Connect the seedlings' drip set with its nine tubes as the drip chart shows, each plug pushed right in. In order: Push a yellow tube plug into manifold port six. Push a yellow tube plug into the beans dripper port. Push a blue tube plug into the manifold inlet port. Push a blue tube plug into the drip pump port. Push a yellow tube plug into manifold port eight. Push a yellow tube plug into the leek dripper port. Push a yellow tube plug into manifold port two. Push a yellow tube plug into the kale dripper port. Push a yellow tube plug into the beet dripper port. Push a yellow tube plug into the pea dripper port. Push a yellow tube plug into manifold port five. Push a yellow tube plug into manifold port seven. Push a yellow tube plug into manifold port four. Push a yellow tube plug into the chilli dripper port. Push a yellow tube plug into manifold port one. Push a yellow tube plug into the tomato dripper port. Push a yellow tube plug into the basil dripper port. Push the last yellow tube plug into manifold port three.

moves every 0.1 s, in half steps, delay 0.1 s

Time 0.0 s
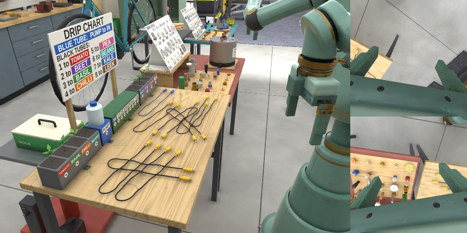C530 R602599635500600500506500400110e587563567 L568587380501600500506500400110e623542336

hold
B501501499
B503502498
B506503496
B509505493
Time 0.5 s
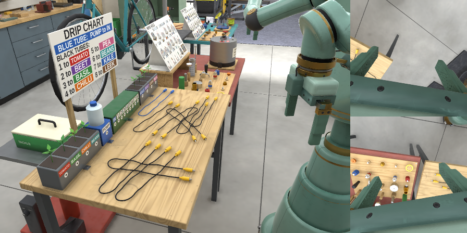C530 R602599635500600500506500400110e587563567 L567587380500600500506500400110e622542336

L498500499 B512508491
B515510489
B518511488
B520512486
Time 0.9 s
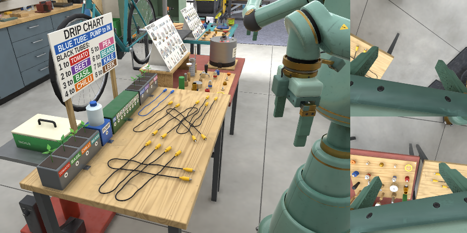C530 R601599632500600500503500400110e585564565 L558587378501600500503500400110e614542333

B523513484
B525515482
B527516480
R501498498 B528517479
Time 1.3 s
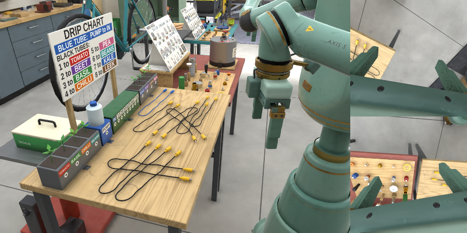C530 R600599628500600500498500400110e580564562 L544587377501600499498499400110e598542329

B530518479
B531519478
B532519477
B533519477
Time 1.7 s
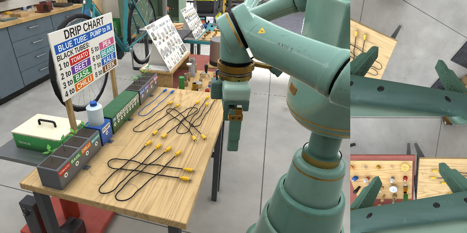C530 R598599623500600500491500400110e573564558 L525587376501600499491500400110e576542325

B533520477
B532520476
B532519476
B532519478
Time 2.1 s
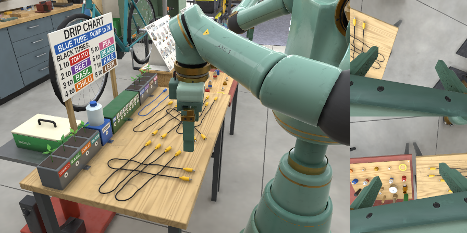C530 R595599617500600500484500401110e566564555 L504587376501600499484500401110e552542322

B531519478
B530518479
B528517480
B526516481
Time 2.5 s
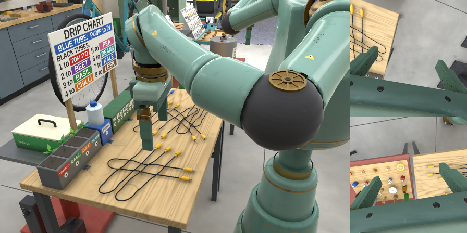C530 R591599612500600500477500403110e559564552 L485587378501600499477500403110e528542320

B525514482
B523513484
B520512486
B517511488
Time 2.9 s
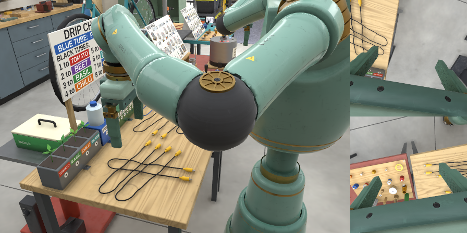C530 R589599609500600500473500404110e553564550 L472587380501600499473500404110e510542321

B514509490
B511507492
B509505494
B506504496
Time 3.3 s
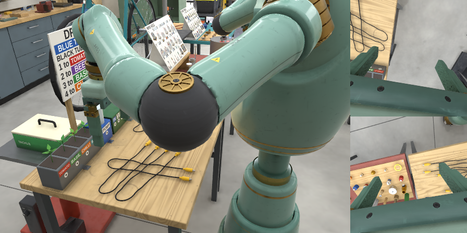C530 R587599607500600500469500405110e549564549 L462587382500600499469500405110e499542321

hold
hold
hold
hold
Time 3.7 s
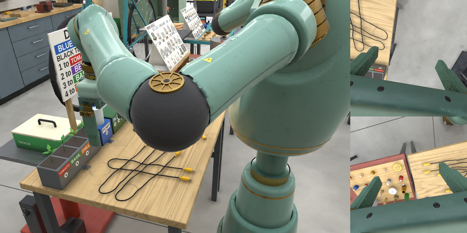C530 R587599606500600500469500405110e548564549 L461587382500600499469500405110e496542321

hold
hold
hold
hold
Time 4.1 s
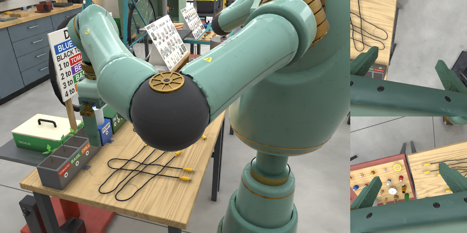C530 R587599606500600500469500405110e548564549 L461587382500600499469500405110e496542321

hold
hold
L500500500
L495508502502498501500
L486524507505496504500
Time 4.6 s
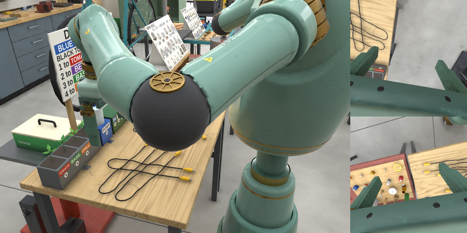C530 R587599606500600500469500405110e548564549 L460587382500600500469500405110e496542321

L473544513508492507500
L462562515511490511500
L453578515511490515500
L448590511511492520500
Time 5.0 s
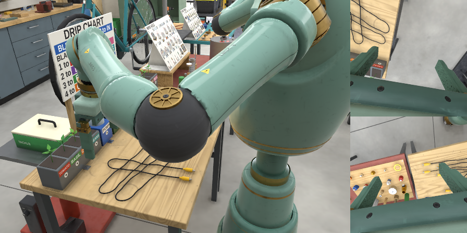C530 R587599606500600500469500405110e548564549 L454598385494600505475504403110e497547322

L446598506512496524500
L449600499508500529500
L456596491505502530500
L467588486503506529500
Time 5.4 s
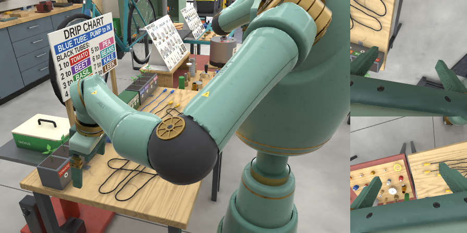C530 R587599606500600500469500405110e548563549 L442620386477597511476505403110e500558324

L478574485500508526500e530538499
L488556487498508521500e526532500
L493536491498506514500e518520499
L498518495499504508500
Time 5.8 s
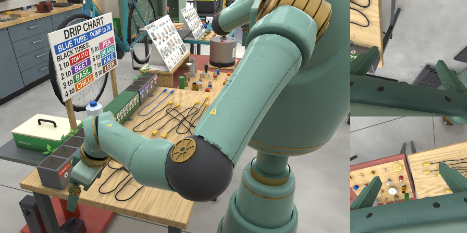C530 R587599606500600500469500405110e548563549 L438635383462592513469501405110e506566325

L499506497
hold
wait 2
R503500499499498497500
R507498499497496492500
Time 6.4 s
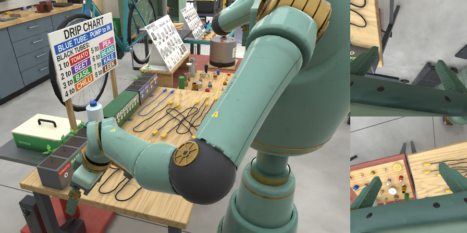C530 R587599606500600500469500405110e548564549 L437636382460591513468500405110e507567325

R513496499496492483500
R520494499494488474500
R525490502490482466500
R532484502488478456500
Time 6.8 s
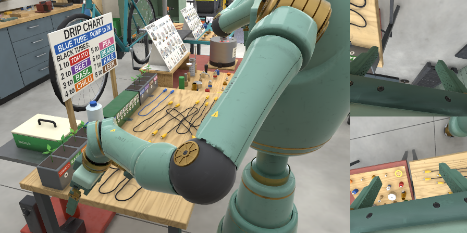C530 R590598606513599497475500403110e548565548 L437636382460591513468500405110e507567325

R537474504484474444500
R537462511482470434500
R532448517481466425500
R521436524478462416500
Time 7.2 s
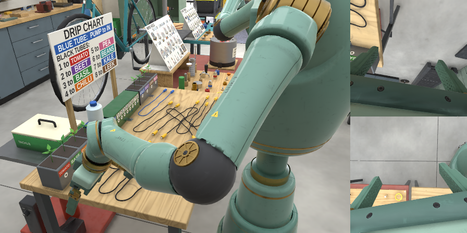C530 R597592608553585492494495400110e550569546 L437636382460591513468500405110e507567325

R501422529476458406500
R474412537473454396500e528546475
R435410543473452385500
R392420542475450377500
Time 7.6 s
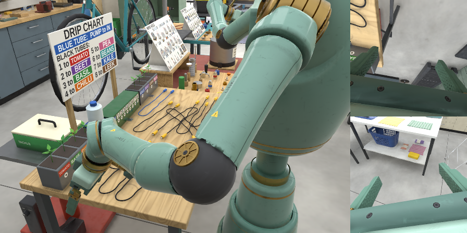C530 R597576614595529506514473405110e554578542 L437636382460591513468500405110e507567325

R341446534473446370500
R294488517474444362500
R256548489477440355500
R240620448480438347500
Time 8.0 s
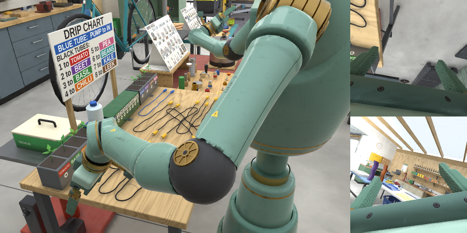C530 R570564621579454540510445417110e561588534 L437636382460591513468500405110e507567325

R253674406485436351500
R288638407499440381500
R323568430510446411500e527494524
R347544440517452423500e524482542
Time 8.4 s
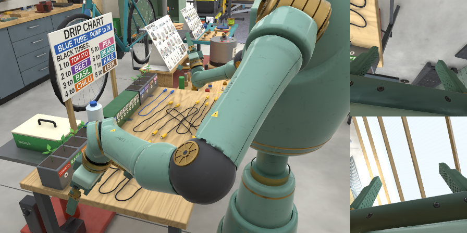C530 R511593605469427561479443421110e570595527 L437636382460591513468500405110e507567325

R371566434520456424500e522480541
R396584432522458425500e518476542
R401540442517460438500e516468550
R390466453505462457500e514454562
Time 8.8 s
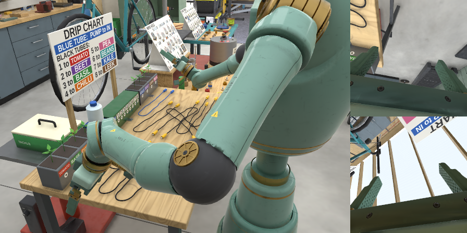C530 R482608590418454532482467407110e573591535 L437637382460591513468500405110e507567325

R392436447495462464500e511442569
R412448434492466460500e511438567
R440472426490472455500e516436561
R463488416484476455500e515436554
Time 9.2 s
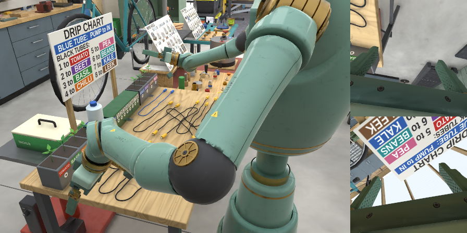C530 R460600578402482508498471404110e575580548 L437637382460591513468500405110e507567325

R478488407479478457500
R490496403479482457500
R504534415490490451500
R522570436501494444500
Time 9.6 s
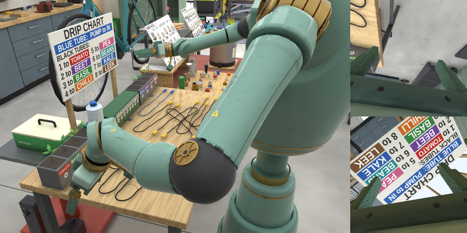C530 R454599559401515493500458409110e577568558 L437636382460591513468500405110e507567325

R540582456507496445500
R554580473511498446500
R565574483512502449500e492458519
R572566493513502451500e494464515
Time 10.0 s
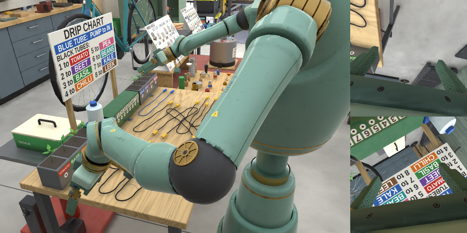C530 R462616549416553493486465407110e575560562 L437637382460591513468500405110e507567325

R575556502514504456500e497468512
R573548506514504460500e498472510
R569540511513504464500e497478507
R565530511510504470500e499476508
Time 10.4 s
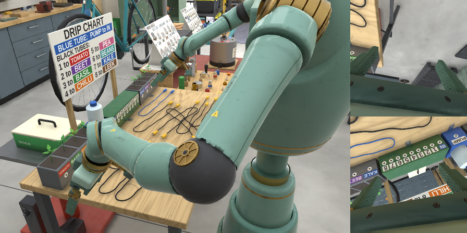C530 R478629549438578503474482405110e575553564 L437636382460591513468500405110e507567325

R556522510511504474500e500480506
R547516511509502478500e500488504
R538510507507502483500e501490503
R527508507505502489500e499492502
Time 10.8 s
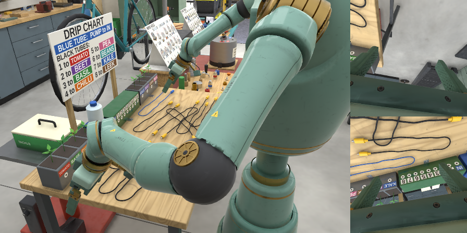C530 R491635552455588511469496405110e575550566 L437636382460591513468500405110e507567325

R514504503502502494500
hold
hold
R500498500
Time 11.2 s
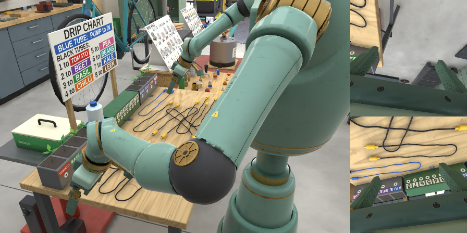C530 R495637553460590514468500405110e576549566 L437636382460591513468500405110e507567325

hold
hold
R500498500
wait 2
R502498501
L500498500
R501498498
Re501504503 Le502504496
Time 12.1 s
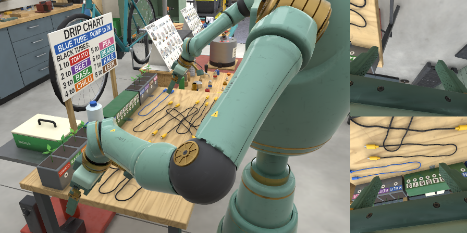C530 R495636553460590514468500405110e576548566 L437636382460591513468500405110e507567325

R500498500e503506503 Le500508494
Re503508503 Le499508493
Re503510503 L500496500e499508493
Re505512504 Le499510493
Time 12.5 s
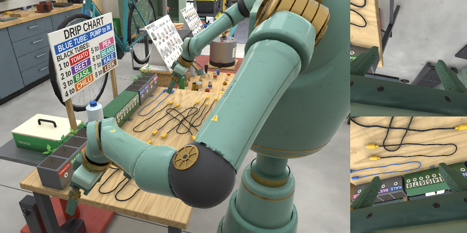C530 R495636553460590514468500405110e576549567 L437636382460591513468500405110e506569324

R500498500e505514504 Le497512492
Re507514505 Le497512492
Re507516505 Le497514490
Re507518505 Le496516490
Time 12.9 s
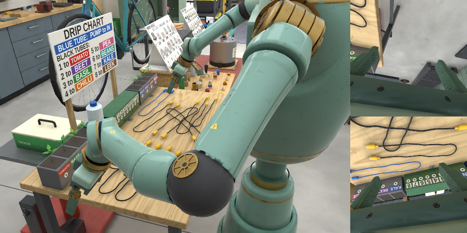C530 R495636553460590514468500405110e578552568 L437636382460591513468500405110e506571322

Re509520506 Le496516490
R501498498e509522506 Le496516490
Re509522506 L500498500e496518490
Re507524505 Le496520490
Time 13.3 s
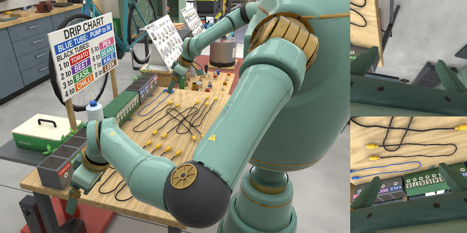C530 R495636553460590514468500405110e579557569 L437636382460591513468500405110e505575320

R500498500e507524505 L500498500e495520491
Re507524505 Le495518491
Re505524504 Le495516491
Re505524504 Le494518493
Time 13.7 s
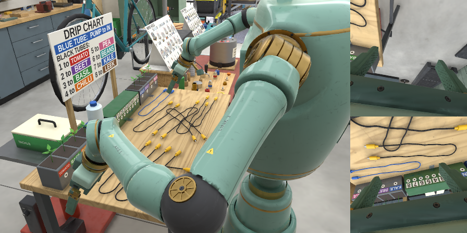C530 R495636553460590514468500405110e581562570 L437636382460591513468500405110e503579319

Re505524504 Le494518493
Re505524504 Le494518493
Re503524503 Le494518493
Re503526503 Le494518493
